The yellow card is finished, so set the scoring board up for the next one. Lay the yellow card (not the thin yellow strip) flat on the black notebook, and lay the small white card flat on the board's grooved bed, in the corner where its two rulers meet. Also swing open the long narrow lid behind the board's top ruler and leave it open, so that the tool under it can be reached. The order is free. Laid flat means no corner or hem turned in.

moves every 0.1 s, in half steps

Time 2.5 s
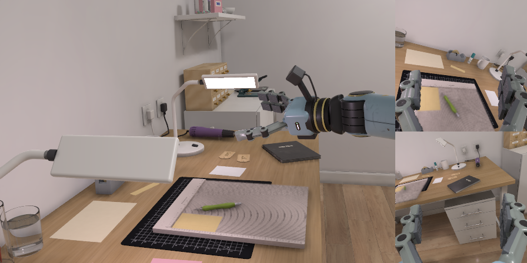C513 R713552569405513529531518593104e767504484 L526541451420512559551460577104e599519344

L500500500500500500493
L479506501499492498500
L446518504497478495486
L424528508495470492500
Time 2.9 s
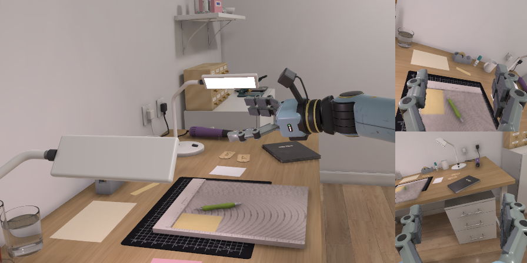C513 R713552569405513529531518593104e767504484 L519543451415514551542460581089e597522347

L421534510492468488492
L428536510490468485500
L434536512488470481492
L441536516487472480500
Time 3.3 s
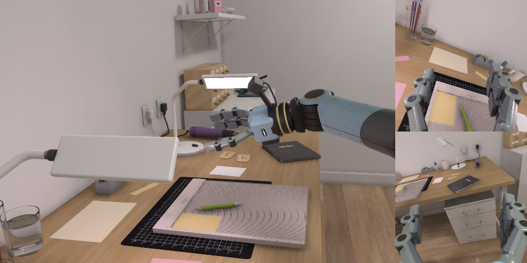C513 R713553569405513529531518593104e767504484 L505550454409527530520463591076e589530362

L446536520488476477492
L456536524485478474500
L462532527486482471492
L471528533488486470500
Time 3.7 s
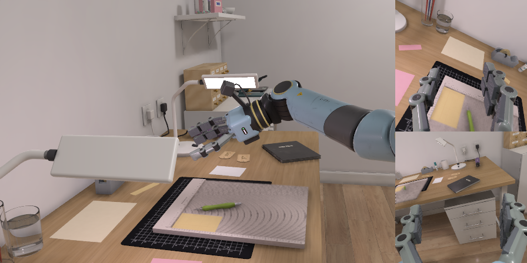C513 R713553569405513529531518593104e767504484 L496558459412545514500471596062e581534378

L476524537487490468492
L485520540487492468500
L489514543488496467500
L496508534491498475500
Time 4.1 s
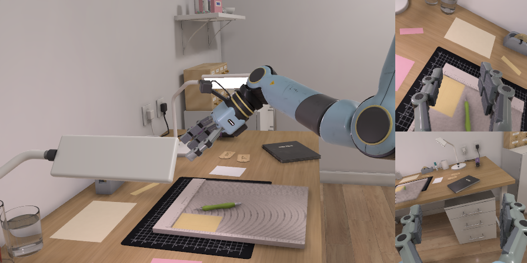C513 R713553569405513529531518593104e767504484 L492561468424564505490481598055e574534394

L498502516
L501502502500500496500
hold
hold
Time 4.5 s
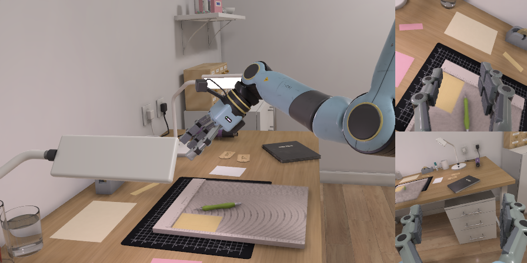C513 R713552569405513529531518593104e767504484 L493562469426567504489483598055e572534397

hold
R500502500 L500504500
R500514500e500514500 L502514499e502514499
R500528500e502528499 L502528499e500532500
R500542500e502542499 L500542500e500544500
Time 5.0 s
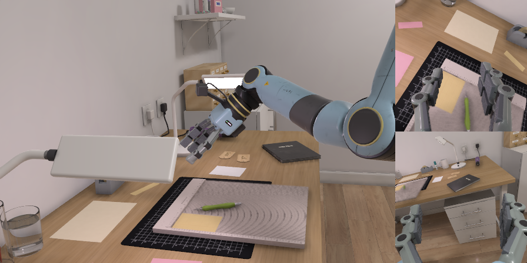C513 R713556569405513529531518593104e767507484 L493565469426567504489483598055e572537397

R500552500e496550500 L498552501e503546501
R501556497e491552501 L500556500e503546501
R499550498e496548500 L502548499e502544499
R500542500e500542500 L500542500e500544500
